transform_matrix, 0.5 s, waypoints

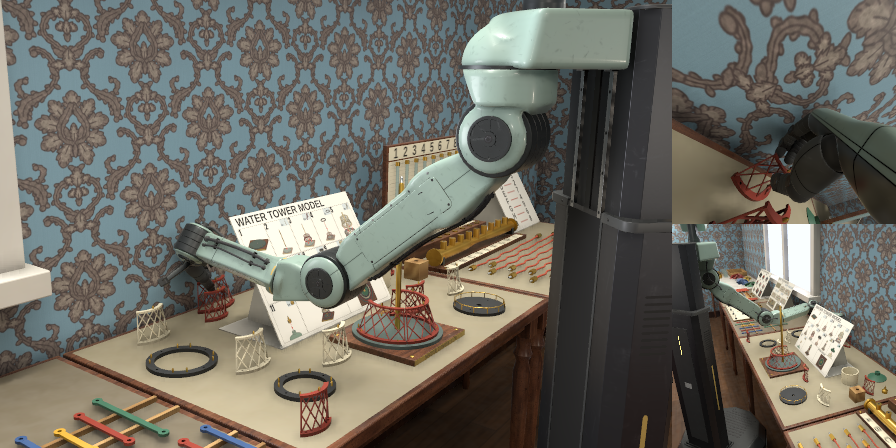R 567 -629 835, -32 -50 -81, 39 -84 37, 24, tips 19 34 148, 31 77 150, 9 78 150, -14 49 79. Base. Camera 472 1038 1348, -13 -97 -22, -99 13 1
matrix: 0.863 0.395 -0.316 0.567 0.201 -0.841 -0.502 -0.629 -0.464 0.370 -0.805 0.835; gripper: 0.024; thumb: 0.019 0.034 0.148; index: 0.031 0.077 0.150; middle: 0.009 0.078 0.150; ring: -0.014 0.049 0.079
base: 0.000 0.000 0.000

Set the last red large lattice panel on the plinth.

matrix: 0.863 0.395 -0.314 0.565 0.202 -0.841 -0.503 -0.631 -0.463 0.370 -0.805 0.825; gripper: 0.018; thumb: 0.019 0.038 0.148; index: 0.031 0.073 0.150; middle: 0.009 0.073 0.150
